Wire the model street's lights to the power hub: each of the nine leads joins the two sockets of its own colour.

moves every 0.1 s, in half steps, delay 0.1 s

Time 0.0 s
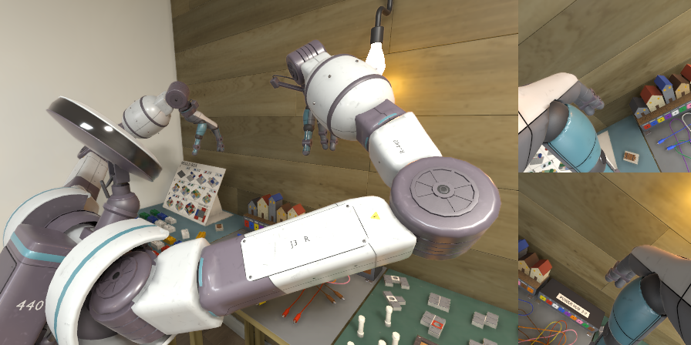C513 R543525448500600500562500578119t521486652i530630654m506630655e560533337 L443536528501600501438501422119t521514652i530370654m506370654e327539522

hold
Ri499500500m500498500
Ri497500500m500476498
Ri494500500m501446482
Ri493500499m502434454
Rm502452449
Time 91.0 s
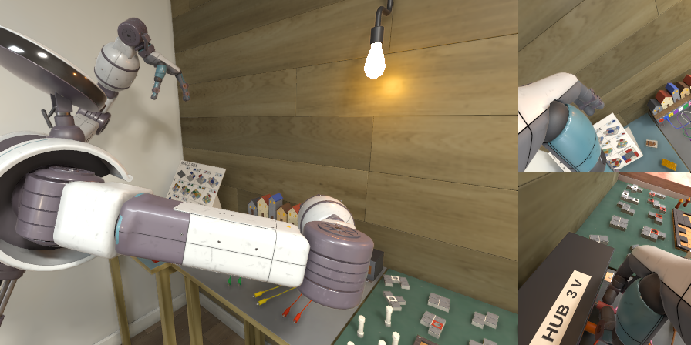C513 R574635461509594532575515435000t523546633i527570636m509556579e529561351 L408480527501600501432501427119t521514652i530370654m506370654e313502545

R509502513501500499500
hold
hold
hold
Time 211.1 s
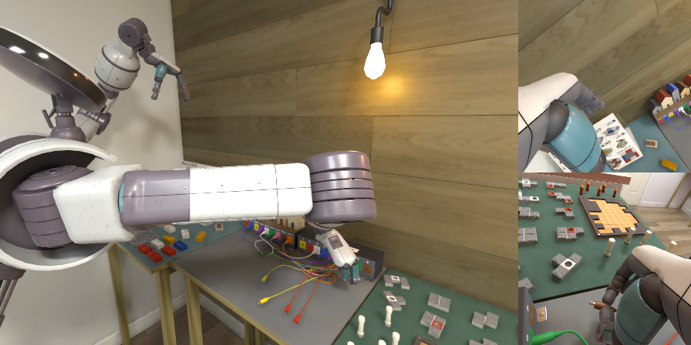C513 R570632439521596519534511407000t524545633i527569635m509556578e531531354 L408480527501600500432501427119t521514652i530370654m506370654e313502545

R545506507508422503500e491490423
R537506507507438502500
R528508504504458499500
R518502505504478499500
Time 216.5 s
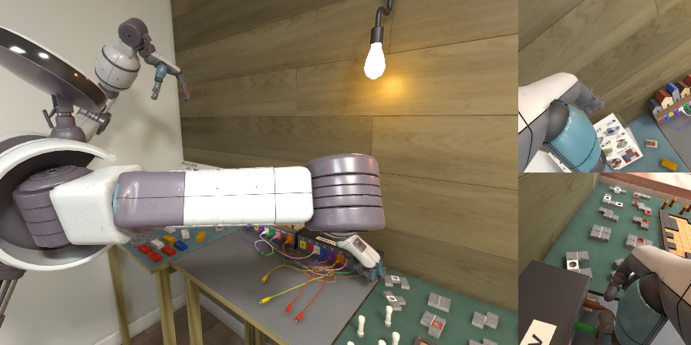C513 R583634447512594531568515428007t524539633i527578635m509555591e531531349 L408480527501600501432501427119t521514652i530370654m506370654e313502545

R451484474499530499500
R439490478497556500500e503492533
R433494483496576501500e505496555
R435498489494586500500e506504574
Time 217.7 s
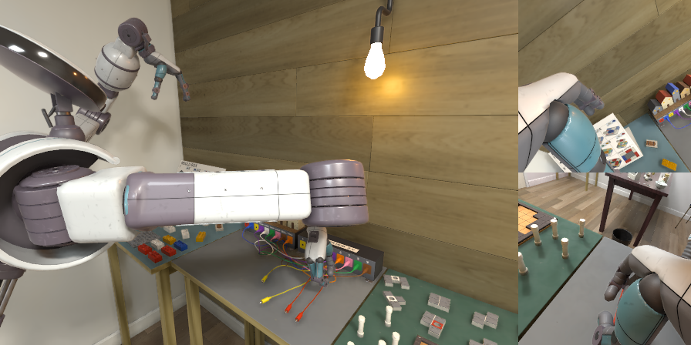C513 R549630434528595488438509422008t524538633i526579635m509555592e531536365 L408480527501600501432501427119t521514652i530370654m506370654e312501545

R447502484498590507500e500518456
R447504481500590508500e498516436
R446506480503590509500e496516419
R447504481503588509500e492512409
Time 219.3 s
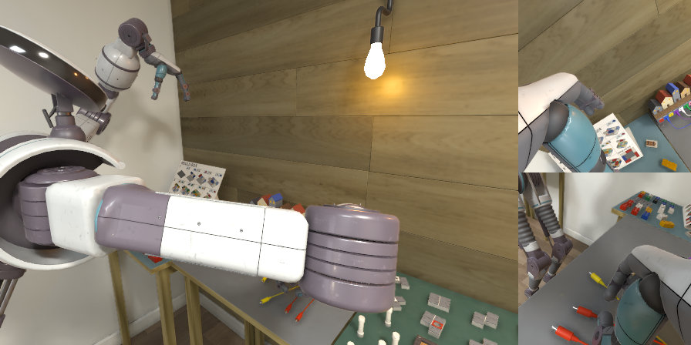C513 R520635423486596477414500552008t524538633i526579635m509555592e526543326 L408480527501600500432501427119t521514652i530370654m506370654e313502545

R489536480
R495528491
R499520499
R499514499e501500504
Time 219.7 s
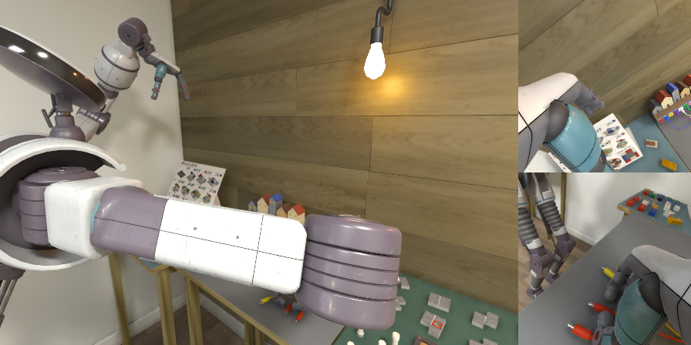C513 R518642418486596477414500552008t524538633i526579635m509555592e525545323 L408480527501600501432501427119t521514652i530370654m506370654e312502545

Re501498504
hold
hold
Rt500500501
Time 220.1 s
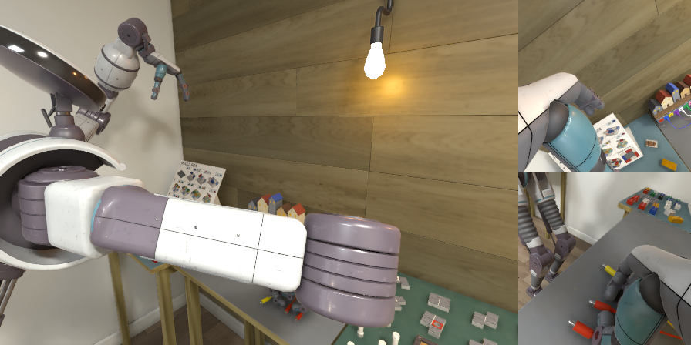C513 R518643418486596477414500552008t524538632i526579635m509555592e525545324 L408480527501600501432501427119t521514652i530370654m506370654e312501545

hold
Rt500502501i500498500
Rt500504501i500496501
Ri500496501
Ri501495501
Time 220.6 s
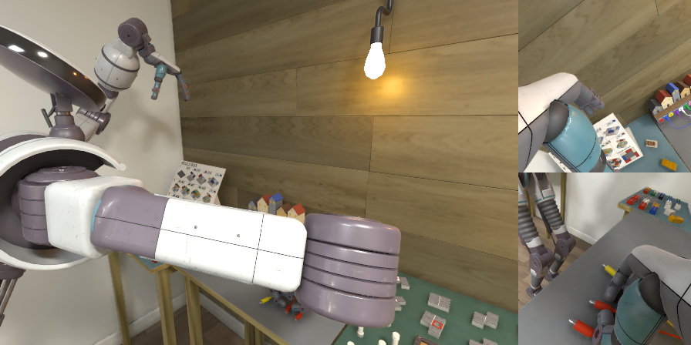C513 R518643418486596477414500552004t525541633i526576635m509555592e525545324 L408480527501600501432501427119t521514652i530370654m506370654e312501545

Rt500502500i501495500
Rt500502500i501495500
Rt499503500i500495500
Rt499500500i500498499
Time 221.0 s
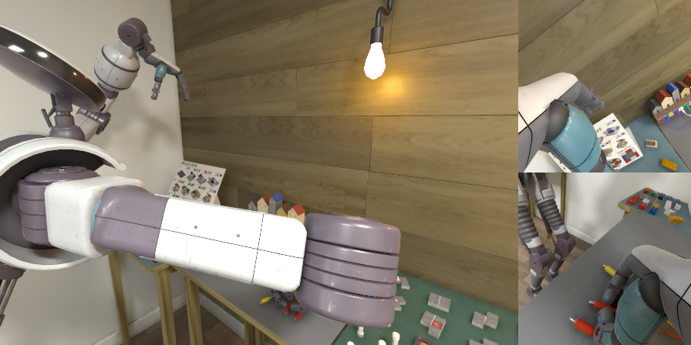C513 R518643418486596477414500552000t525543633i527571636m509555592e525545324 L408480527501600501432501427119t521514652i530370654m506370654e312501545

Rt500503499i501496498m500500497
Rt500506497i501493496m500499496
hold
R500504500m500500496
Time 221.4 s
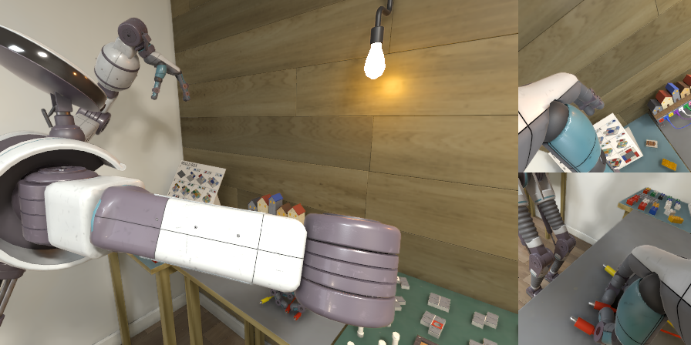C513 R518643418486596477414500552000t524543632i527569635m509554589e525545324 L408480527501600501432501427119t521514652i530370654m506370654e312501545

Rm500500496
Rm500500496
Rm500500496
R500502500t501509497i502491496m500500496
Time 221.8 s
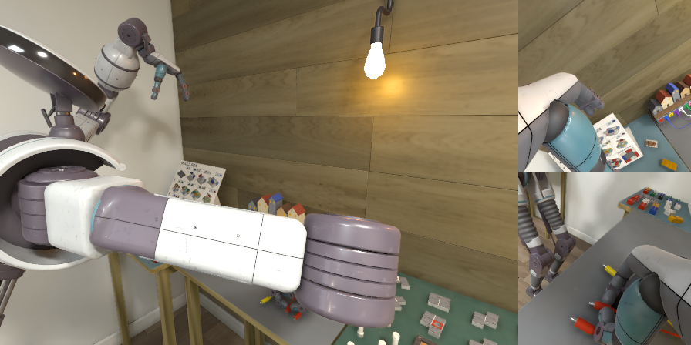C513 R518643418486596477414500552000t524544632i527569635m509554585e525545324 L408480527501600501432501427119t521514652i530370654m506370654e312501545

R500496500t502513494i503488493m500500496
R500488500t502514494i503487493m500501497
R499474501m500501498
R501460507501488501500t501509496i498492496m500501498
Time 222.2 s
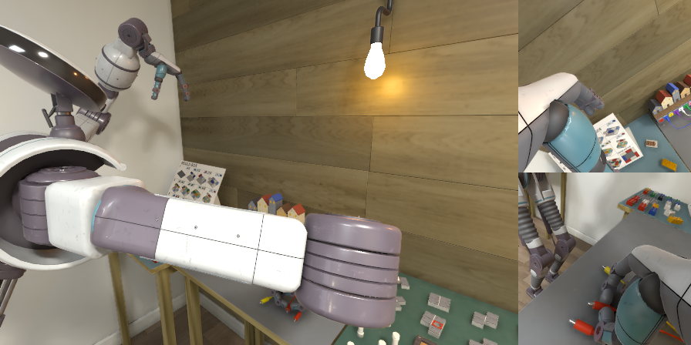C513 R518641418486596477414500552000t524544633i532567634m509555580e525545324 L408480527501600501432501427119t521514652i530370654m506370654e312502545

R504446519501460504500t501506498i495496498m500501498
R507442534501434507500t502507497i497494497m500501499e526482590
R509454551501418507500t502509496i500492496e531484627
R515470563498410507500t502511495i502490494e526490645
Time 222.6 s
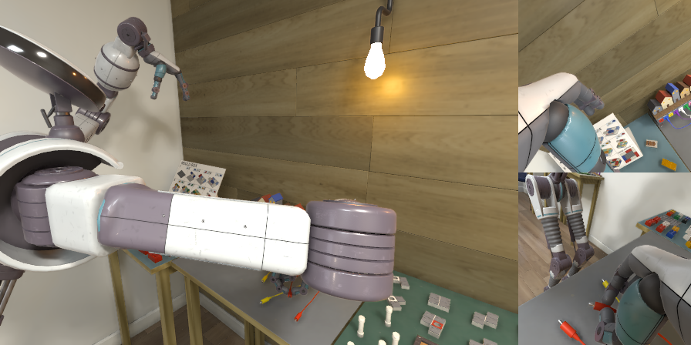C513 R519631422491596476403496522000t524544633i528568635m509556578e528543331 L408480526501600501432501427119t521514652i530370654m506370654e312501545

R516484570497408506500t502512494i502489493e518496658
R514494571496408507500t502513494i502487493e508498659
R513500570494408505500t502514493i502487492e499490654
R514500571494408505500e489468650
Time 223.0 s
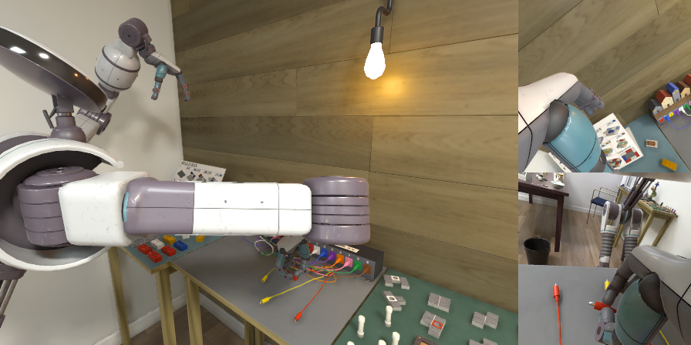C513 R523628436502596473409490460000t524544633i527568635m509556578e532542361 L408480527501600501432501427119t521514652i530370654m506370654e313502545

R516504570494408503500e479444648
R517504569493408501500e474452631
R517504566492408500500e472468611
R516508564492408500500
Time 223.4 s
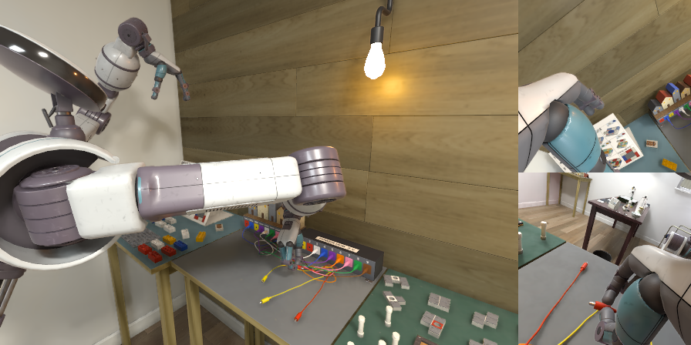C513 R527629450516596475451486414000t524544633i527568635m509556578e528534389 L408480527501600501432501427119t521514652i530370654m506370654e312501545

R517506566492408500500
R519508564492408497500
R519510564492408494500
R518510563492408494500e482466539
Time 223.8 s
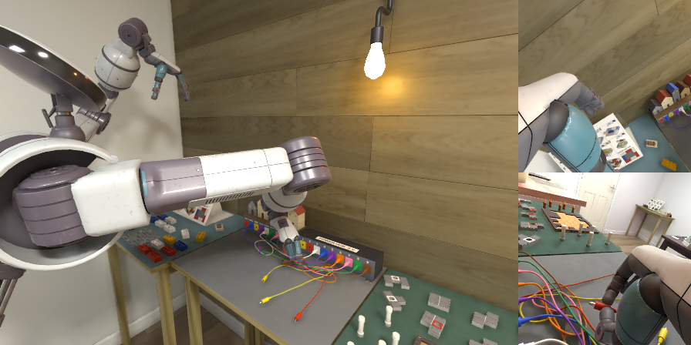C513 R532631465530594486520479404000t524544633i527568635m509556578e522529406 L408480527501600501432501427119t521514652i530370654m506370654e313501545

R518510560492412494500e488470522
R516508553495422494500e497484503
R515508546497440494500e499486499
R510508534500460497500t501513494i503486492e499490501
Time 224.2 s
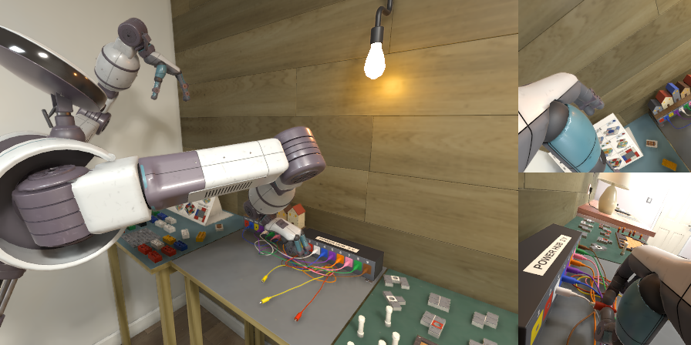C513 R535632476537593498562474426000t524544633i527568635m509556578e521525409 L408480527501600501432501427119t521514652i530370654m506370654e313502545

R505506520500480497500
Ri503487492
R500498503501498499500t500509496i502491494
Rt500505497i501494496
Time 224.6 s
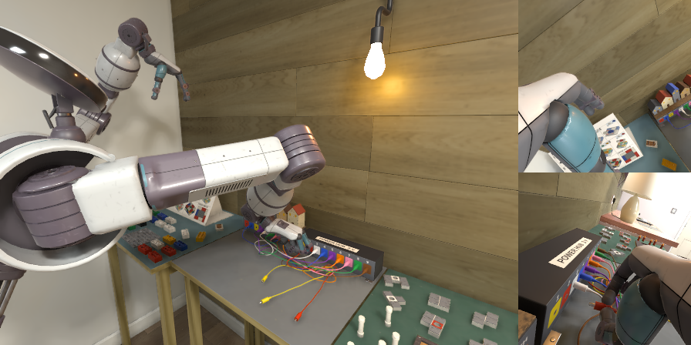C513 R536633479538592502571473435000t523544633i529568635m509556578e520524410 L408480527501600501432501427119t521514652i530370654m506370654e313502545

Ri499494497
hold
hold
R507506507501506499500
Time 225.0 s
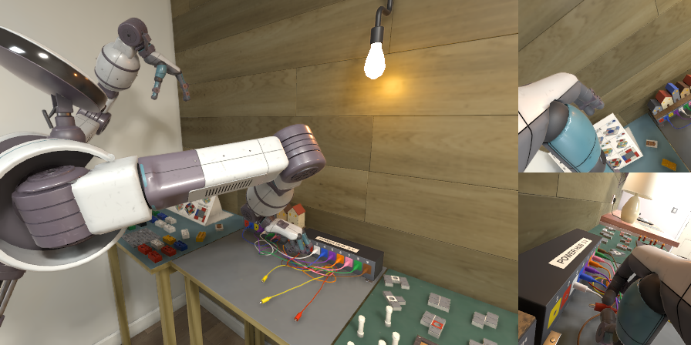C513 R536633479538592503571473435000t522543633i527568635m509556578e521524409 L408480527501600501432501427119t521514652i530370654m506370654e313502545

R516510518503518497500
R525512526503524497500
R526510531504526496500
R519506523503520497500t501508497i502492496
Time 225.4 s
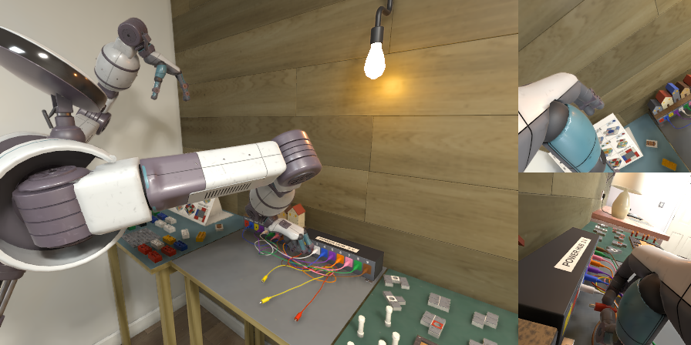C513 R540635483540592500562473426000t522543633i527568635m509556578e519528413 L408480527501600501432501427119t521514652i530370654m506370654e313502545

R510502510501510499500t501509496i502491494
Rt501511496i502489494
Rt501507497i501493496
Rt501506498
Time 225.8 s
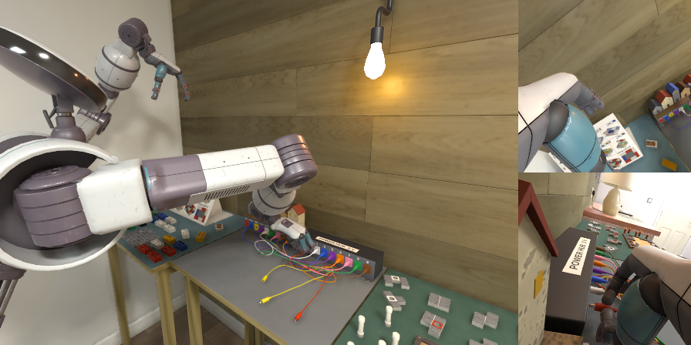C513 R542635485541591498556473422000t522544633i528568635m509556578e518531417 L408480527501600501432501427119t521514652i530370654m506370654e313502545

hold
hold
R501498504501502499500
R503498506
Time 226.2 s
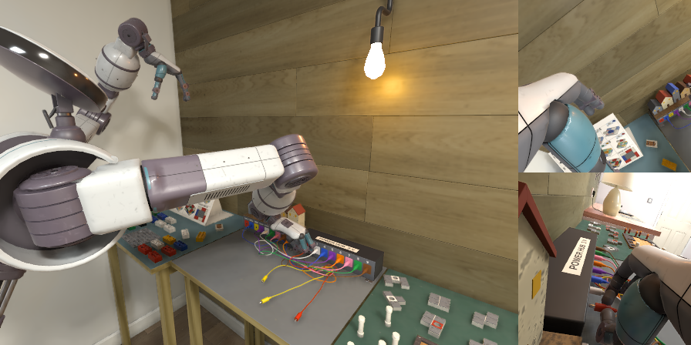C513 R542635485541591498556473421000t522543633i528568635m509556578e518531417 L408480527501600501432501427119t521514652i530370654m506370654e313502545

R503498506
R504500504
R505500506
R505500506
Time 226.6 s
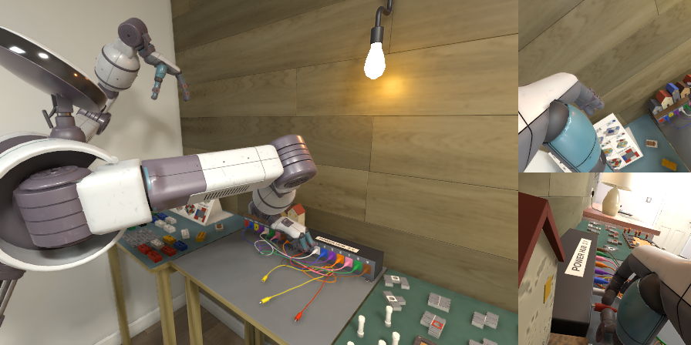C513 R542635486541591498555473421000t522543633i528568635m509556578e517531417 L408480527501600501432501427119t521514652i530370654m506370654e313502545

R504500504
R504500504t501508497i501492496
Rt501509496i501491495
Rt502511495i502489493
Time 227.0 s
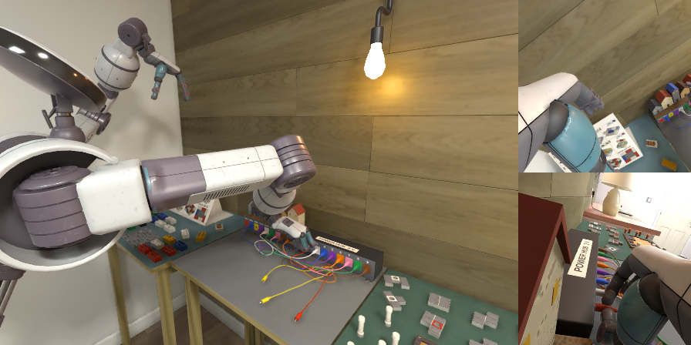C513 R543635487541591498555473421000t521544633i528568635m509556578e517531418 L408480527501600501432501427119t521514652i530370654m506370654e313502545

Rt503512495i503488493
Rt503513494i503487492
Rt503513494i501486492
Rt503514493
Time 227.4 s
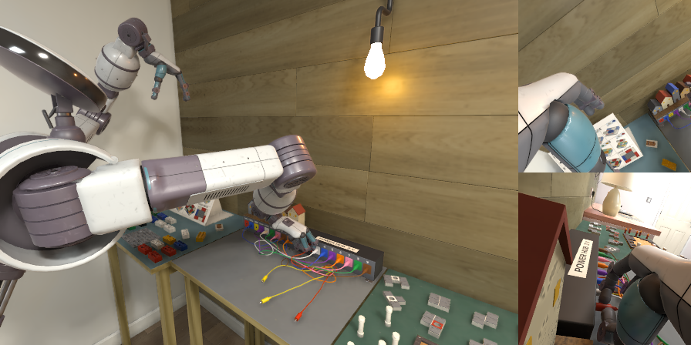C513 R544635486541591498555473421000t521545633i535567635m509556578e517531418 L408480527501600501432501427119t521514652i530370654m506370654e313502545

hold
R500500503t505512494i500487492
R504500504t505508497i500490495
R508500506501500499500t505506498i501492496
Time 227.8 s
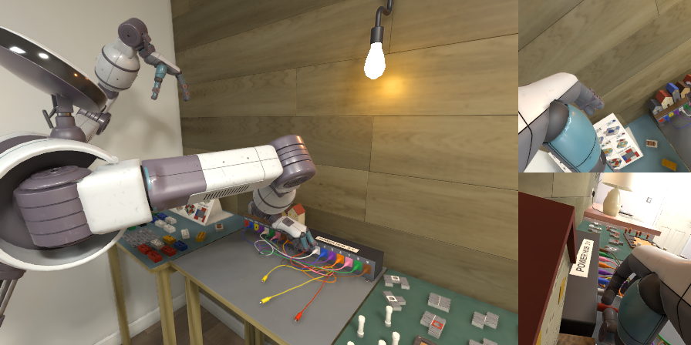C513 R543635487541591498555473421000t519545633i528568636m509556578e517531418 L408480527501600501432501427119t521514652i530370654m506370654e313502545

R510502507502500496500t505507497i502491494
R510502510502498496500t505509496i502489493
R511502512503498497500t505511495i502488492
R510500510t505512495i502487492
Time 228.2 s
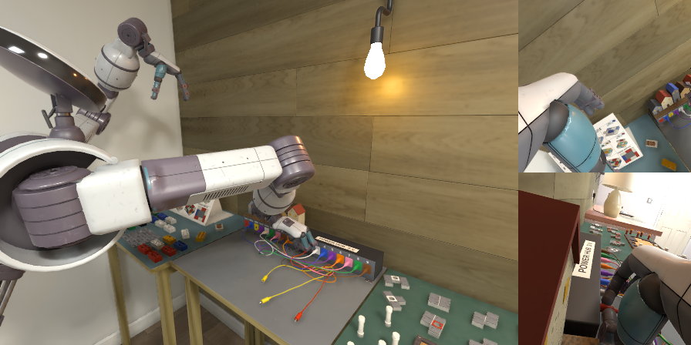C513 R544635488543590499556473421000t520544633i528568636m509556578e517531419 L408480527501600501432501427119t521514652i530370654m506370654e313502545

R508500509t506513494i503485491
R508500509t506514493i502485490
Rt507514494
hold
